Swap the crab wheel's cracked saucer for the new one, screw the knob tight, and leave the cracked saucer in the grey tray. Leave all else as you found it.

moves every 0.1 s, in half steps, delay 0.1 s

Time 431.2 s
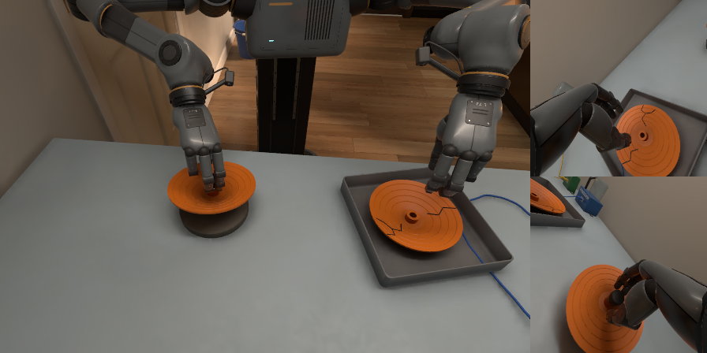C547 R473610349498598480547483413041t517518623i526578624m506575625r487541563e400555444 L572596337500600500530500595040t517482624i526425624m506425624r487459567e635554432

R497496497499428514500r500499503
R498498498499430514500 L498500502
R500500498501428515500
R502500500502420517500
R502498500502410519500
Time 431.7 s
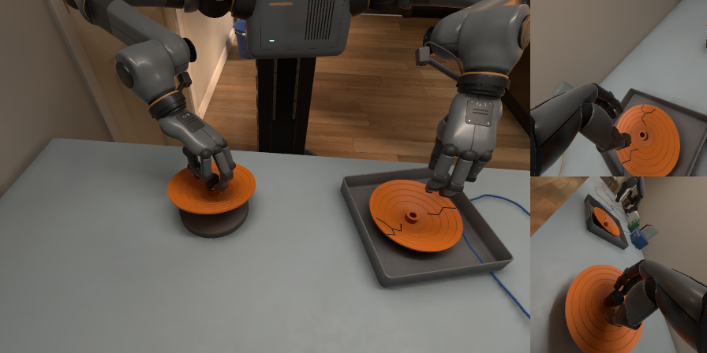C547 R473609348498598479592494462041t517518623i526576624m506575625r487540567e402556437 L572596337500600500530500596040t517482624i526425624m506425624r487459567e635554432

R502500500502402521500e534534430
R502500500501394523500
R502500500503390525500
R502502500503390525500e565514418
R500500500501402523500e560494433
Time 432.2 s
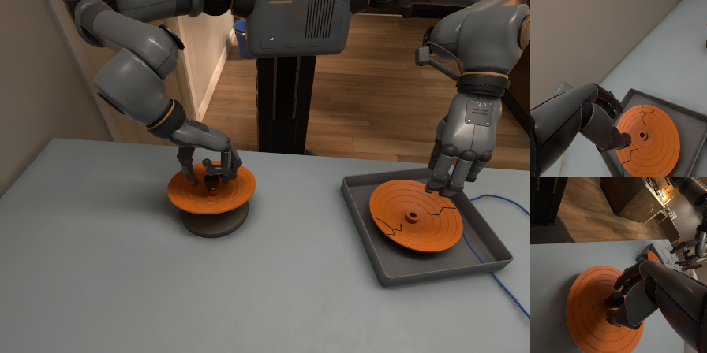C547 R473609348500598479584512553041t517518623i526576624m506575625r487540567e415563417 L572596337500600500530500596040t517482624i526425624m506425624r487459567e636553432

R500498502502418521500
R498498502501448515500
R498500500500478508500
R498502500
hold
